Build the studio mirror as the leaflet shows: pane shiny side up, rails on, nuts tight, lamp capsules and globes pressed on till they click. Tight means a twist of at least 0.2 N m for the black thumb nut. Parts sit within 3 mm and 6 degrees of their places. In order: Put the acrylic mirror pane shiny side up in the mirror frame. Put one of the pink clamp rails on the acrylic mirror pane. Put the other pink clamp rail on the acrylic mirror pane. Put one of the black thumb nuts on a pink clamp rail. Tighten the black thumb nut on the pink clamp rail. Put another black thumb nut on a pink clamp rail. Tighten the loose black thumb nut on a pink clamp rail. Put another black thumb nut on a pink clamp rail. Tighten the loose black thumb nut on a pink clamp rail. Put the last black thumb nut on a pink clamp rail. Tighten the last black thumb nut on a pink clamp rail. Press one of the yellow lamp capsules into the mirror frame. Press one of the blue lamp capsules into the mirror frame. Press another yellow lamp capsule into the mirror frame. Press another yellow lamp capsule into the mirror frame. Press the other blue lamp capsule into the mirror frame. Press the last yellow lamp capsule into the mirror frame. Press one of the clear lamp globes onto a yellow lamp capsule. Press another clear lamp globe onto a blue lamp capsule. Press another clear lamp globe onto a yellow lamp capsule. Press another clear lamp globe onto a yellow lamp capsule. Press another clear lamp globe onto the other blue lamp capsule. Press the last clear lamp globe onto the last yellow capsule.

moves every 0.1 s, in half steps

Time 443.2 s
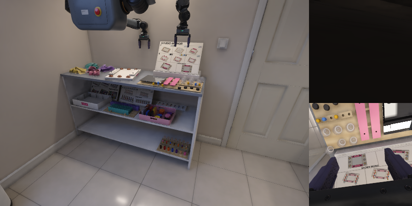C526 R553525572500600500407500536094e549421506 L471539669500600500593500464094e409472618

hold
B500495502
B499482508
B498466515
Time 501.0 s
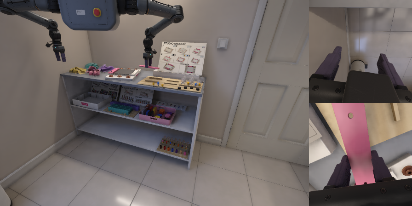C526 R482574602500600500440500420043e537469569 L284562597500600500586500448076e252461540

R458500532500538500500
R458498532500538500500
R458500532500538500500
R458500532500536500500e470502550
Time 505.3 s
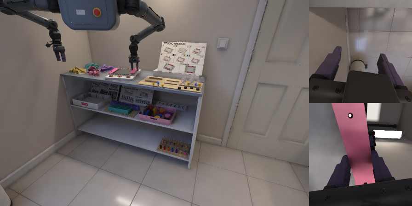C526 R448589628501600500401501514043e506484601 L285562597500600500586500448076e252461540

R500516500502500501509
hold
hold
hold
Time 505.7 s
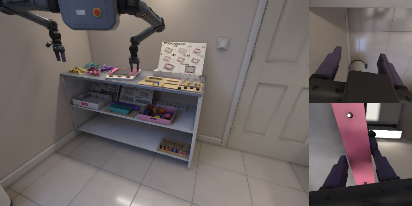C526 R448591628500600501401500514053e506485601 L284562597500600500586500448076e252461540

hold
R500500500
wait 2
R500480500
R502458497
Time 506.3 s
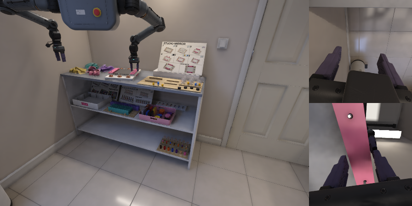C526 R448588627500600501401500514052e506485601 L284562597500600500586500448076e252461540

R514444488500494500500
R527442472498488499486
R543460457498484499500
R556482441499478502500e559472454
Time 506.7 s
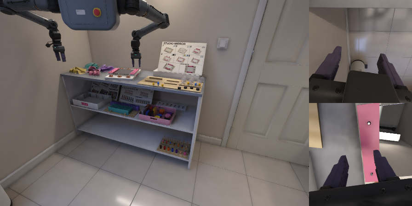C526 R455578620500600501400500504052e515479597 L284562598500600500586500448076e252461540

R567496430499472502500e565478438
R573498424500470500500e566482427
R575502421498470499500
R575502421498470499500
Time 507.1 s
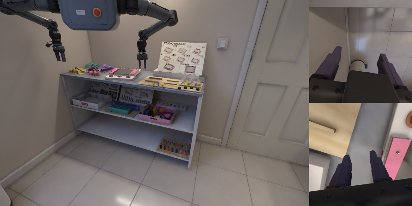C526 R471578604500600500402500481038e529474581 L284562597500600500586500448076e252461540

R574500422500470500500
R574500422500470500500
R575500421500470500500
R576500424500470500500
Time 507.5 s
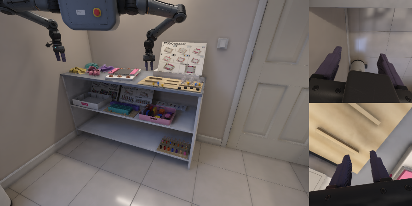C526 R488578587500600501409500459038e541469558 L284562597500600500586500448076e252461540

R575500421499470502500
R575502421499468502500
R574500422500468500500
R574500422500470500500e497456393
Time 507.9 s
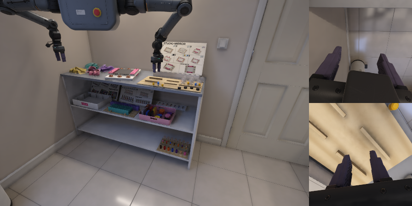C526 R505578569499600500421500439038e545460532 L284562597500600500586500448076e252461540

R574500422500470500500e488460396
R576500424500468500500
R574500422500468500500
R575500421500470500500
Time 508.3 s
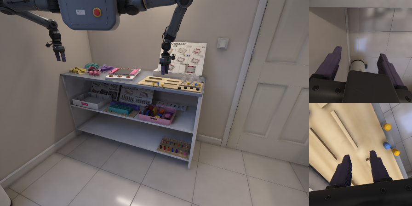C526 R521578552499600500437500422038e541450512 L284562597500600500586500448076e252461540

R574500422500470500500
R572500426500470500500e478466455
R566500434501474498500e479476461
R555500443501478498500
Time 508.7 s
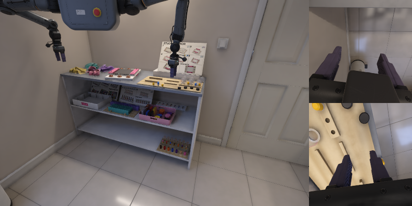C526 R537578537500600500455500411038e536443501 L284562597500600500586500448076e252461540

R542500454500482500500
R535502464500484500500
R532506469500486500500
R530508467498488499500
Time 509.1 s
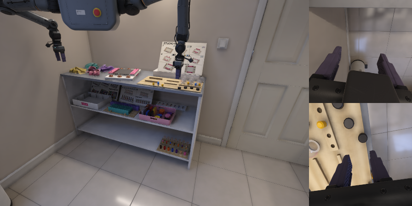C526 R545579529500600500466500406038e535440500 L284562597500600500586500448076e252461540

R523512474498492499500
R515516486500494500500
hold
R501502498
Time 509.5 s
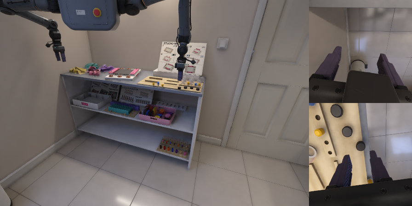C526 R547581526500600500469500405038e536441501 L284562597500600500586500448076e252461540

hold
hold
R500524500
R501548498e517538521
R498566499e521552532
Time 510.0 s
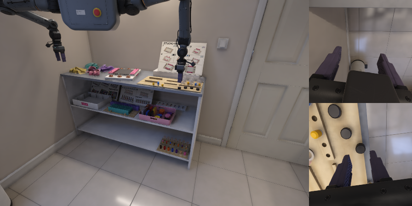C526 R547585526500600500469500405038e537445503 L285562597500600500586500448076e252461540

R500570500e527552556
R502556501e526538567
R500534500e516522553
R500516497e508510530
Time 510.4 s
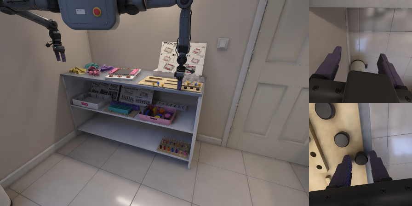C526 R548598526500600500469500405038e542454516 L284562598500600500586500448076e252461540

hold
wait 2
R500500500500500500462
hold
hold
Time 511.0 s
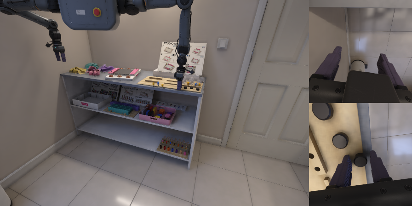C526 R548599526500600500469500405038e543454517 L284562597500600500586500448076e252461540

hold
hold
hold
hold
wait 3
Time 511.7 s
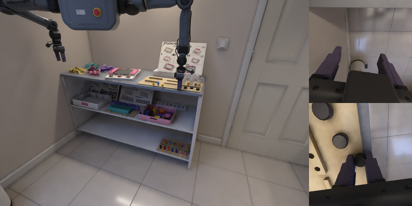C526 R548599526500600500469500405024e543454517 L284562597500600500586500448076e252461540

R500480500e497484490
R499458502e492462480
R500434500
R497422505500498500500
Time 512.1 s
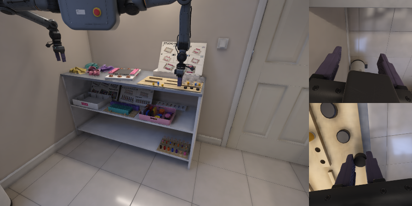C526 R547590526500600500469500405024e541447512 L284562597500600500586500448076e252461540

R483428520500492500500
R466446542500484500500
R450470560500478500500
R442488572500474503500
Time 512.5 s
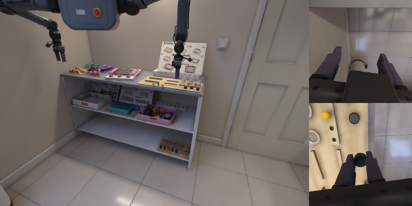C526 R541578534501600500480500402024e538438508 L285562597500600500586500448076e252461540

R436498580500472503500e514526529
R433500585500470500500e517532534
R430500585500468500500e519538543
R429500584500468500500
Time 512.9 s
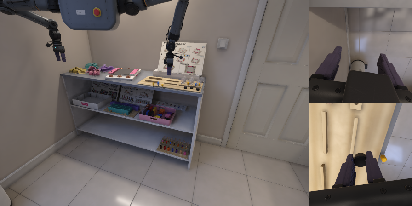C526 R528578550500600500499500400024e541444515 L284562597500600500586500448076e252461540

R427500583500468500500
R425500582500468500500
R425500582500468500500
R425500579500468500500
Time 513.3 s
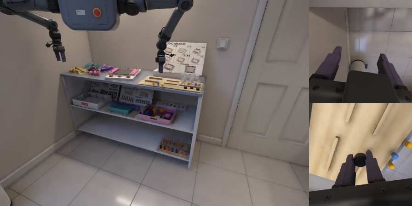C526 R509578570500600500527500404024e544455530 L284562597500600500586500448076e252461540

R423500578500468500500
R422500577500468500500
R422500577500468500500
R420498576500468500500
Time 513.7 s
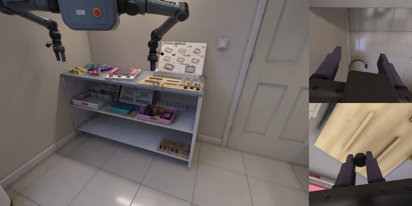C526 R492578587500600500550500413024e543468550 L284562597500600500586500448076e252461540

R417498573500468500500e465548605
R416500571500470500500e456538608
R416500571500468500500e447532607
R416500568500468500500e443528599
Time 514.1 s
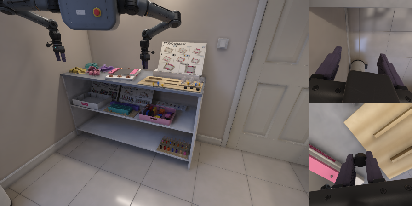C526 R473578603500600500569500428024e533478573 L284562597500600500586500448076e252461540

R414498567500468500500
R412498566501468498500
R409500563500468500500e423512585
R410500562500468500500e416496585
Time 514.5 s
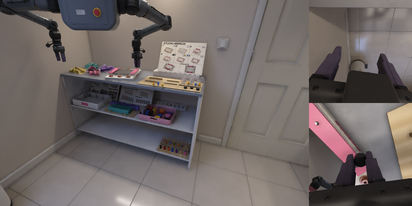C526 R454577617500600500585500447024e517482593 L284562597500600500586500448076e252461540

R410498562500468500500e412486580
R409498560500468500500e410490569
R408500558502470501500e409498556
R406500557502470501500
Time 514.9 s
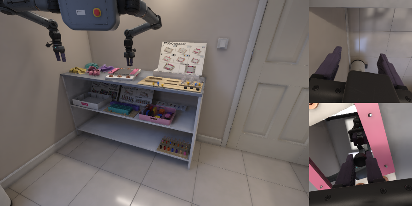C526 R433577630500600500595500469024e497480608 L284562597500600500586500448076e252461540

R405498555500468500500
R405498555500468500500
R404498553502468501500
R408498550502470501500
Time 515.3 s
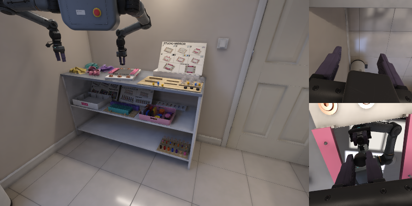C526 R412577642500600500600500493024e474480616 L284562597500600500586500448076e252461540

R417500545500474500500
R432500538500478500500
R453500525503484500500
R471498516503490500500
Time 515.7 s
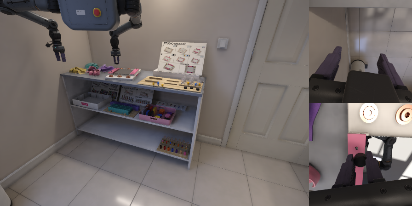C526 R397577650500600500599500510024e455479617 L284562597500600500586500448076e252461540

R487498508
hold
hold
hold
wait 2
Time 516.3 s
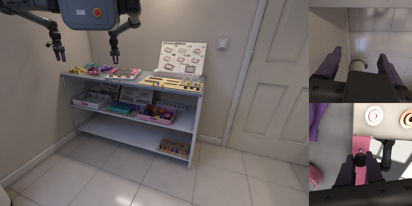C526 R395577651500600500599500512024e453479617 L284562597500600500586500448076e252461540

hold
hold
R501522498
R501542498
R501544498
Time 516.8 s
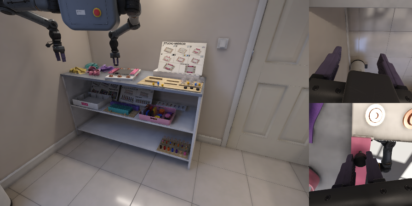C526 R395583651500600500599500512024e452482616 L284562597500600500586500448076e252461540

R500536500500502500500
R502522501500516500500
R500512500502532501500
R500506500502538501500
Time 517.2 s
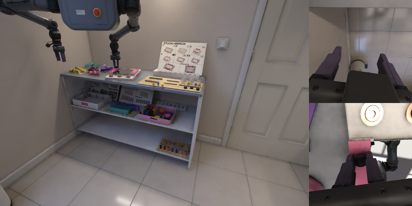C526 R396587651500600501600500496024e451486615 L284562597500600500586500448076e252461540

R500506500500538500500
R500506500500538500500
R501508498500536500500
R501508498500522500500
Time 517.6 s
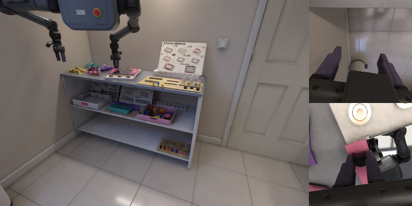C526 R396587651500600500595500470024e451488614 L285562598500600500586500448076e252461540

hold
hold
R501508498500544500500
R502508497500588500500
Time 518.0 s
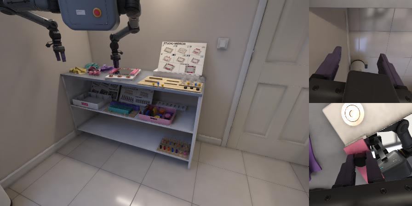C526 R396587651500600500590500457024e451489614 L284562598500600500586500448076e252461540

R501506496500602500500
R501506496500602500500
R502506497500604500500
R502506497500604500500e504518491
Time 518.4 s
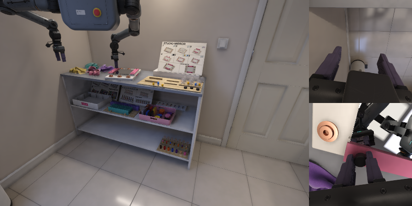C526 R396587651500600500524500403024e452494612 L284562598500600500586500448076e252461540

R501506496500602500500
R501506496500604500500
R500502497500604500500
R501498498500602500500
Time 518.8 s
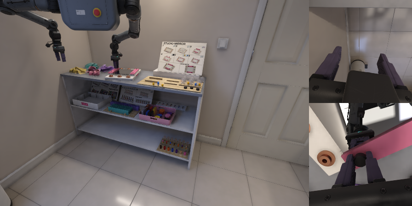C526 R396588650500600500448500414024e452499610 L284562597500600500586500448076e252461540

R500498497500602500500
R500496497500602500500
R500496497500602500500
R498496499500602500500
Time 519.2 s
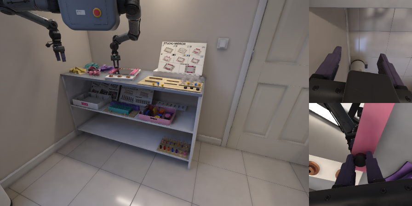C526 R396588650500600500403500476024e452503607 L284562598500600500586500448076e252461540

R498496499500602500500
R497496498500596500500
R497494498500560500500
hold
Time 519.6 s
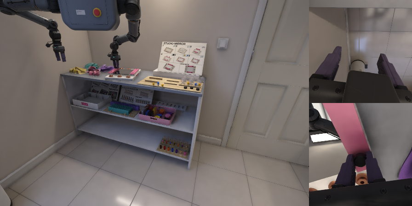C526 R396588650501600500405500532024e451506605 L284562598500600500586500448076e252461540

hold
R498494499
R498494499499498502510
R498494499499498502508
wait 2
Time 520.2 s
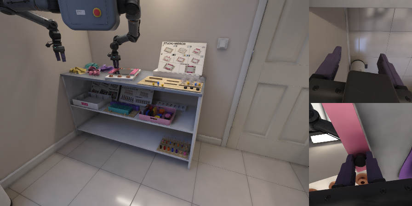C526 R396588650500600500405500532028e451506605 L284562597500600500586500448076e252461540

hold
hold
R500500500500492500500
R500502500500456500500
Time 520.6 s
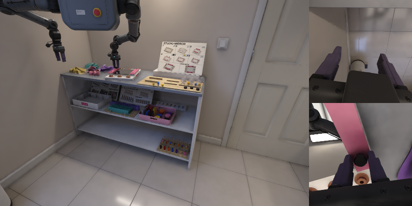C526 R395588650500600500403500525032e451506605 L284562597500600500586500448076e252461540

R499500502500416500500
R500500503500398500500e504476515
R502500501500394500500
R502500501500396500500
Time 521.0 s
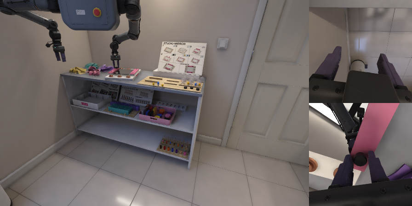C526 R396588650500600500413500450032e452502608 L284562597500600500586500448076e252461540

R500500500500396500500
R500500500500396500500
R502500501500394500500
R500500500500394500500
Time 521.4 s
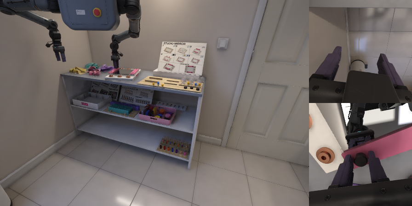C526 R396588650500600500475500403032e452498610 L284562597500600500586500448076e252461540

R500500500500396500500
R500500500498396499500
R500500500500394500500
R499498502500394500500
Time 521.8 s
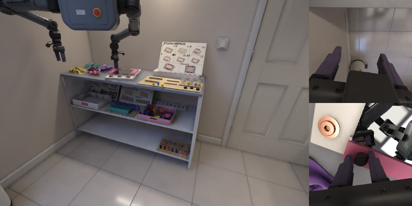C526 R396588650500600500553500415032e452494612 L284562597500600500586500448076e252461540

R503500500500396500500e498472513
R499498502499396502500
R500500500500396500500
R498500499500396500500
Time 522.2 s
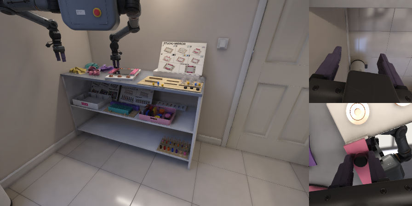C526 R396588650500600500598500479032e451488614 L284562597500600500586500448076e252461540

R500500500500394500500
R502498501500394500500
R500500500500396500500
R498500499500396500500
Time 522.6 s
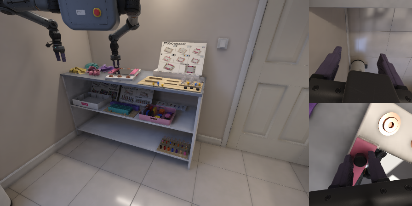C526 R396588650500600500588500547032e450482616 L285562597500600500586500448076e252461540

R500500500500396500500
R500500500500396500500
R500500500500402500500
R500498500500440500500
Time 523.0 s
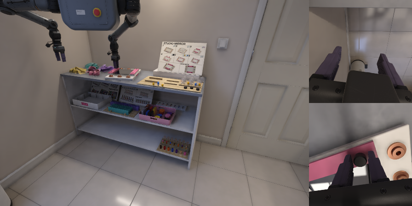C526 R396588650500600500524500597032e447476617 L284562597500600500586500448076e252461540

R500500500500480500500
hold
R500500500500500500467
hold
hold
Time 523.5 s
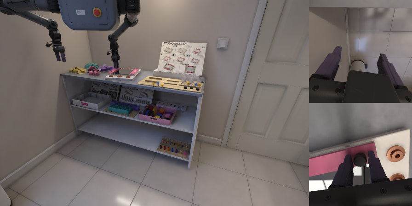C526 R396588650500600500520500598032e447476617 L284562597500600500586500448076e252461540

hold
hold
hold
R502500501500508500500
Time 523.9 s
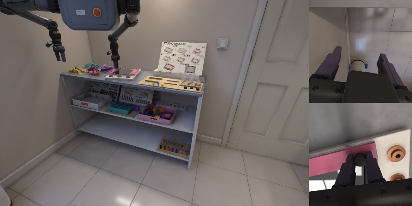C526 R395588650500600500520500598025e447476617 L284562597500600500586500448076e252461540

R502500501500546500500
R502500501500588500500
R502500501500606500500
R502500501500608500500
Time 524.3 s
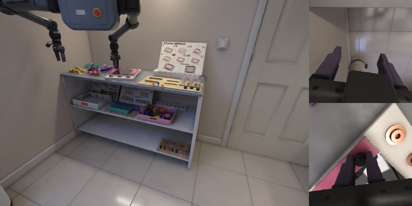C526 R396588650500600500576500565025e449480617 L284562597500600500586500448076e252461540

R500500500500610500500
R500500500500610500500
R500500500500608500500e505522493
R500500500500608500500
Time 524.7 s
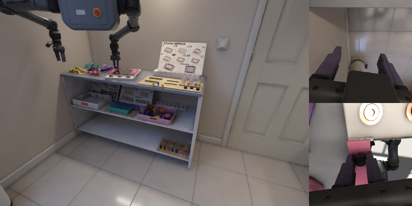C526 R396588650500600500599500488025e451486615 L284562597500600500586500448076e252461540

R500500500500608500500
R499500502500608500500
R499500502500608500500
R499500502500610500500
